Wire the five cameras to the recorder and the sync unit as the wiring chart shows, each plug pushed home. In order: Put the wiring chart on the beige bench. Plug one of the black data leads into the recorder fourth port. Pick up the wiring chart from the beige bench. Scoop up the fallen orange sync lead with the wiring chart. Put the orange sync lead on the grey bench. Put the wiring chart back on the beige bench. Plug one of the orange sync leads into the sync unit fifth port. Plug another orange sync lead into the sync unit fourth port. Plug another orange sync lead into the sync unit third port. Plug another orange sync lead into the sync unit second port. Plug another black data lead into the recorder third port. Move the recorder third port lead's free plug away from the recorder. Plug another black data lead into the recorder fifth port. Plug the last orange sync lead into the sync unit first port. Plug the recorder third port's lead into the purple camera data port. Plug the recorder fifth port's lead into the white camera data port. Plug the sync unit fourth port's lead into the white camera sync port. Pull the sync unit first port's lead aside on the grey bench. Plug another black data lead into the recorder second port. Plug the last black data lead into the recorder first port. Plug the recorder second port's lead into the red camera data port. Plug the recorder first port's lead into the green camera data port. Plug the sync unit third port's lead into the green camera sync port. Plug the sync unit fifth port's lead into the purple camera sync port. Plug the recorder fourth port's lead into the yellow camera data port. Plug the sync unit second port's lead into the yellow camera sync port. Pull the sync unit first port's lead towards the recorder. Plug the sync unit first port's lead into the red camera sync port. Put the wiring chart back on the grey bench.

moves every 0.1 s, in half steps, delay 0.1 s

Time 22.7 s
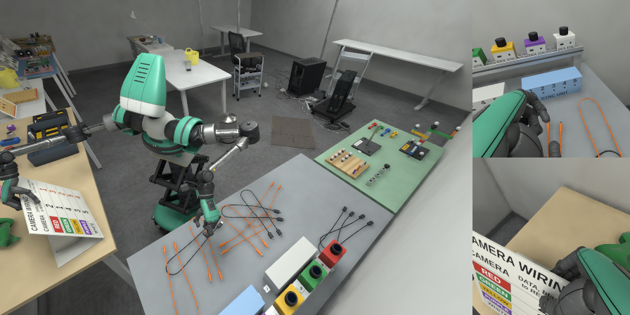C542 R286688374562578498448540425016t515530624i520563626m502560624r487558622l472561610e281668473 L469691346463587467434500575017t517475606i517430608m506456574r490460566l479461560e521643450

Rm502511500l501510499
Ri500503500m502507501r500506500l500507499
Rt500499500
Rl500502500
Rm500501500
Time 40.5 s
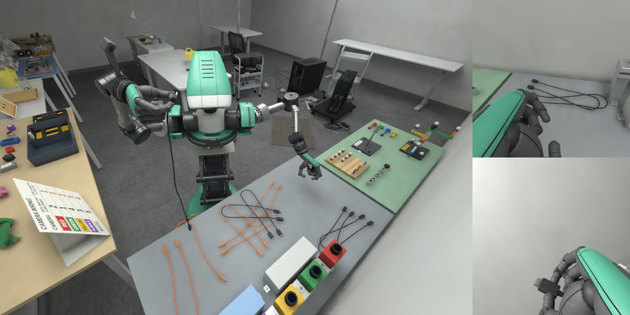C542 R464559360600509502502500400006t518532606i518561608m506545563r490543556l478542551e395627427 L597691417485587452405500531017t517475606i517430608m506456574r490460566l479461560e589643533

hold
hold
Rt500502499
hold
hold
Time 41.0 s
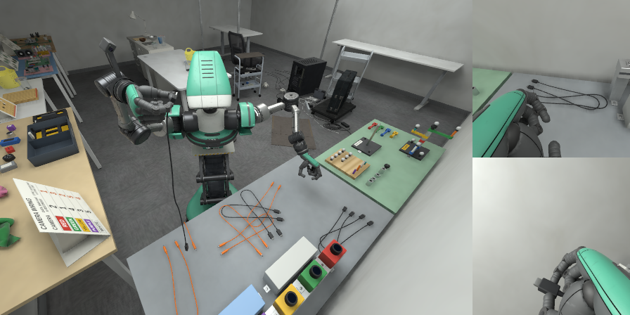C542 R464559360600509502502500400006t518532606i518561608m506545563r490543556l478542551e395627427 L597691417485587452405500531017t517475606i517430608m506456574r490460566l479461560e589643533

hold
hold
hold
hold
hold
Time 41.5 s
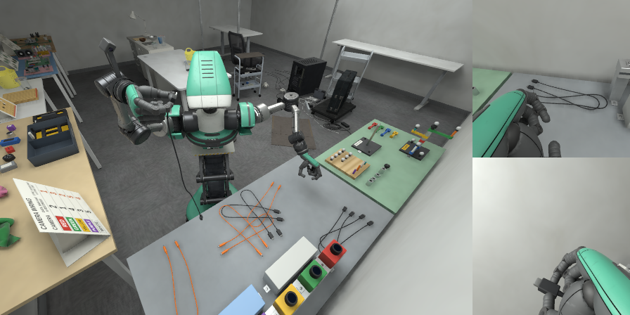C542 R464559360600509502502500400006t518532607i518560608m506545563r490543556l478542551e395627427 L597691417485587452405500531017t517475606i517430608m506456574r490460566l479461560e589643533

hold
hold
hold
hold
hold
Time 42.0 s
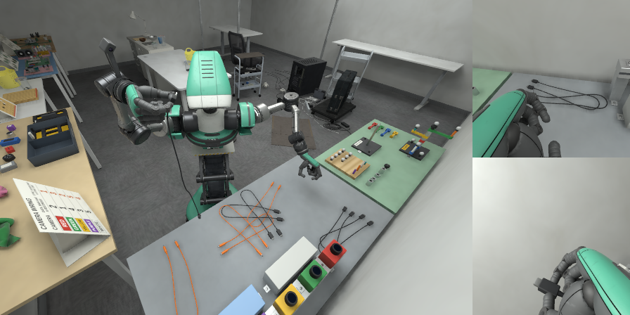C542 R464559360600509502502500400006t518532607i518560608m506545563r490543556l478542551e395627427 L597691417485587452405500531017t517475606i517430608m506456574r490460566l479461560e589643533

hold
hold
hold
hold
hold
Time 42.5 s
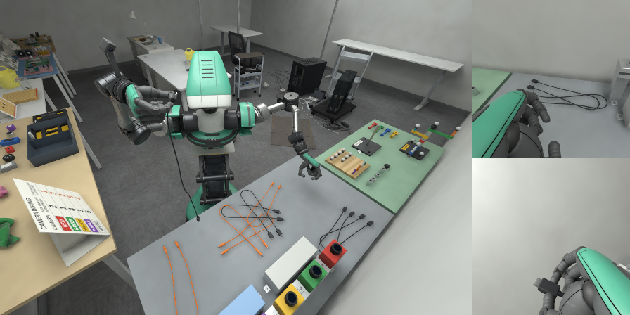C542 R464559360600509502502500400006t518532607i518560608m506545563r490543556l478542551e395627427 L597691417485587452405500531017t517475606i517430608m506456574r490460566l479461560e589643533

hold
hold
hold
hold
hold
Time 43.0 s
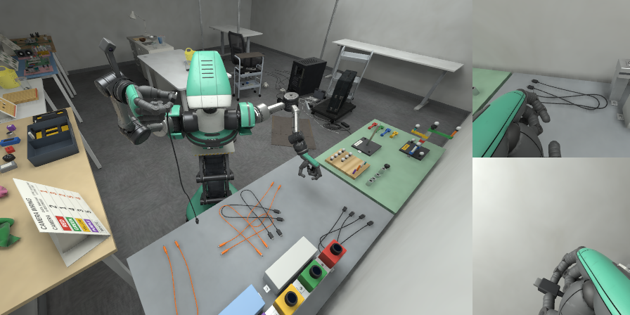C542 R464559360600509502502500400006t518532607i518560608m506545563r490543556l478542551e395627427 L597691417485587452405500531017t517475606i517430608m506456574r490460566l479461560e589643533

hold
hold
hold
hold
hold
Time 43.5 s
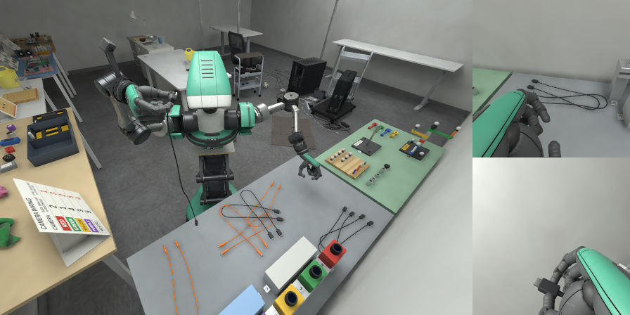C542 R464559360600509502502500400006t518532607i518560608m506545563r490543556l478542551e395627427 L597691417485587452405500531017t517475606i517430608m506456574r490460566l479461560e589643533

hold
hold
hold
hold
hold
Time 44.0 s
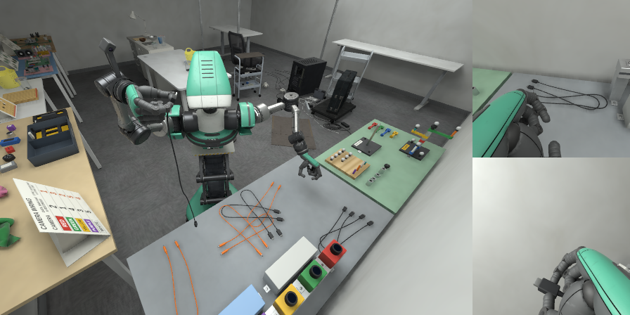C542 R464559360600509502502500400006t518532607i518560608m506545563r490543556l478542551e395627427 L597691417485587452405500531017t517475606i517430608m506456574r490460566l479461560e589643533

hold
hold
hold
hold
hold
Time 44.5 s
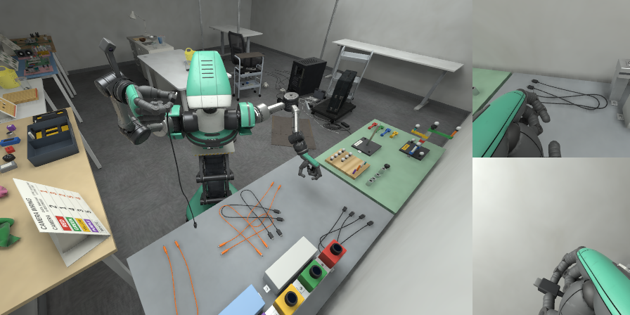C542 R464559360600509502502500400006t518532607i518560608m506545563r490543556l478542551e395627427 L597691417485587452405500531017t517475606i517430608m506456574r490460566l479461560e589643533

hold
hold
hold
hold
hold
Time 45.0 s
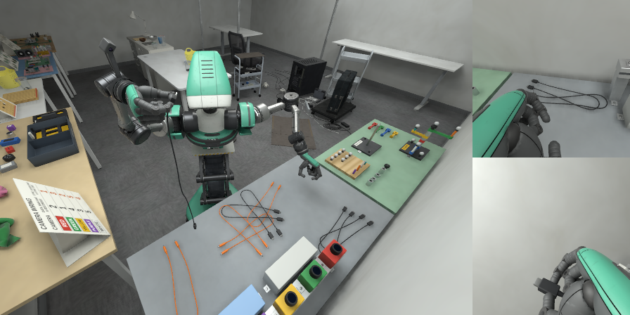C542 R464559360600509502502500400006t518532607i518560608m506545563r490543556l478542551e395627427 L597691417485587452405500531017t517475606i517430608m506456574r490460566l479461560e589643533

hold
hold
hold
hold
hold
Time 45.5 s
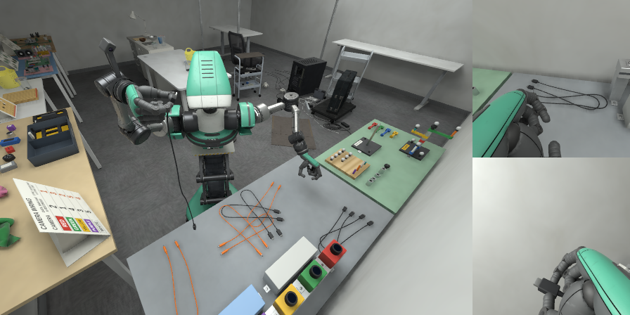C542 R464559360600509502502500400006t518532607i518560608m506545563r490543556l478542551e395627427 L597691417485587452405500531017t517475606i517430608m506456574r490460566l479461560e589643533

hold
hold
hold
hold
hold
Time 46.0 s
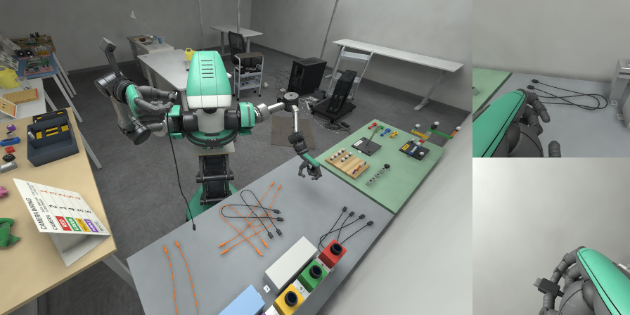C542 R464559360600509502502500400006t518532607i518560608m506545563r490543556l478542551e395627427 L597691417485587452405500531017t517475606i517430608m506456574r490460566l479461560e589643533

hold
hold
hold
hold
hold
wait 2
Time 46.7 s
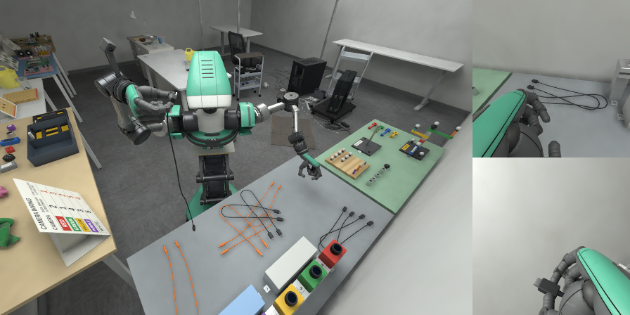C542 R464559360600509502502500400006t518532607i518560608m506545563r490543556l478542551e395627427 L597691417485587452405500531017t517475606i517430608m506456574r490460566l479461560e589643533

hold
B501506503
B502516508
B504528515
B505538520
R518498501 B506548525
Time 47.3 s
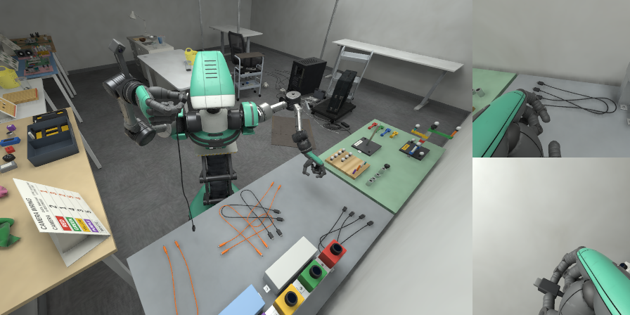C542 R474559360600508505505500400006t518532607i518560608m506545563r490543556l478542551e402627425 L606690421487587452404501528017t517475606i517430608m506456574r490460566l479461560e594643536

B506555528
B507560532
B507563533
B508565534
B507564534
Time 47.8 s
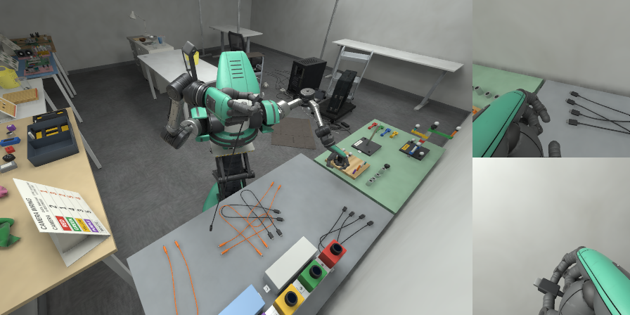C542 R520559363598509515515500401006t518532607i518560608m506545563r490543556l478542551e439627420 L644691437491587451402500518017t517475606i517430608m506456574r490460566l479461560e618643549

B507561532
B506556529
B506548525
B505539521
B504528515
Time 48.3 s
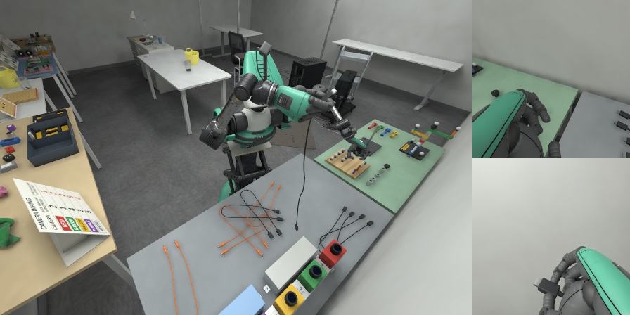C542 R565559371596509525525500403006t518532607i518560608m506545563r490543556l478542551e478627419 L680691457496586450400500508017t517475606i517430608m506456574r490460566l479461560e643643566

B503517509
hold
hold
hold
hold
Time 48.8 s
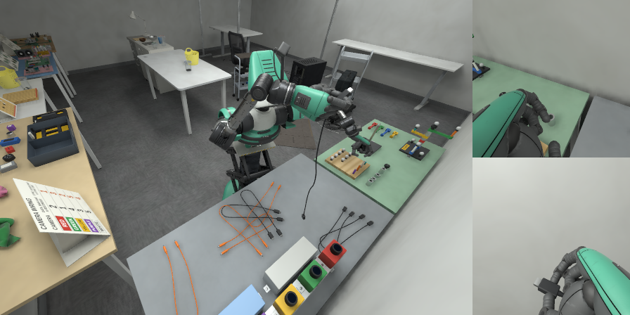C542 R572559372596509527527500404006t518532607i518560608m506545563r490543556l478542551e489627419 L686691461497587450400500506017t517475606i517430608m506456574r490460566l479461560e649643571

hold
R478500500500512500500
R443500497500524500500
R414500494500534500500t499503499
R407500495500536500500
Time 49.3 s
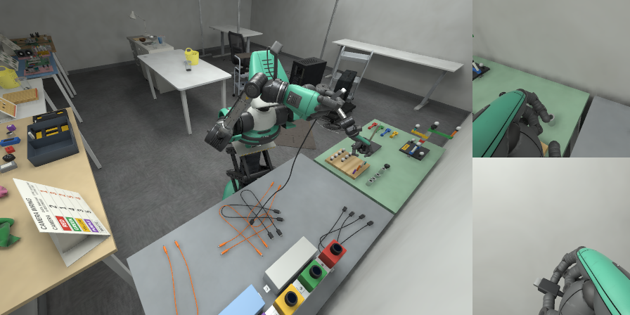C542 R566559371598509517517500401006t518532607i518560608m506545563r490543556l478542551e484628418 L686691461497587450400500506017t517475606i517430608m506456574r490460566l479461560e649643571

R407500495500538500500
R412500495500540500500i501493496
R412502493499540502500t501505498i502492496e437504518
R412502495499540502500t501506497i502491495e442502520
R408502493500540500500t501507497e446502522
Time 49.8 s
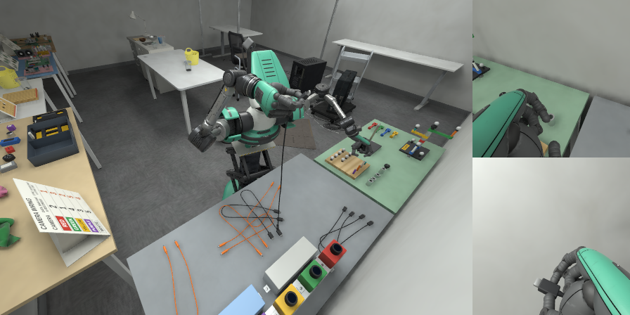C542 R543560368598509483483500402006t518532607i518560608m506545563r490543556l478542551e467631421 L686691461497587450400500506017t517475606i517430608m506456574r490460566l479461560e649643571

R410502494500540500500t501508496i502490494e452502522
R412500495500538500500i502489494
R414502494499538502500
R412502493499540502500
R412504493500540500500
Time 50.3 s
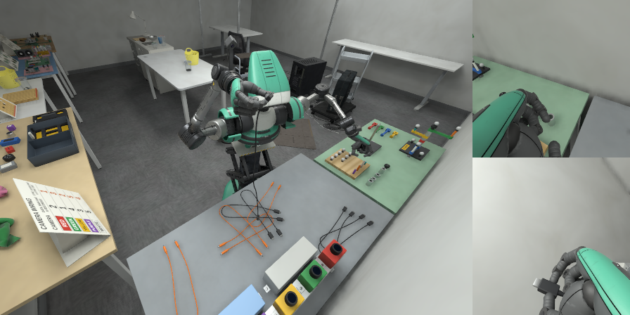C542 R520560366587508451451500413006t518532607i519560608m506545563r490543556l478542551e455632426 L686691461497587450400500506017t517475606i517430608m506456574r490460566l479461560e649643571

R412506493500540500500
R413506491502540501500
R415508492502540501500e476502516
R416510490500540500500e476502516
R418514491500540500500e476506516
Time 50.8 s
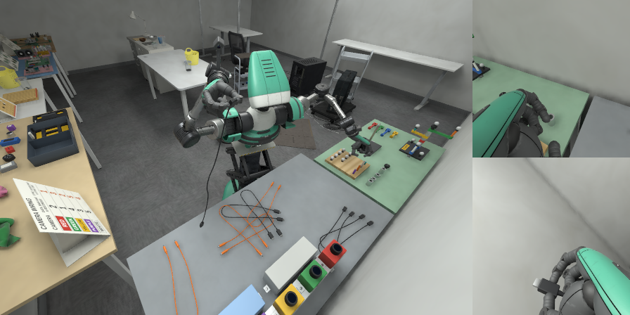C542 R497562363565509424424500435006t518532607i519560608m506545563r490543556l478542551e448633430 L686691461497587450400500506017t517475606i517430608m506456574r490460566l479461560e649643571

R418518491500540500500
R418524489500540500500t501507497i500491495
R423532488500540500500t501508496i501490494
R428544486500540500500i501489494
R434554487500540500500
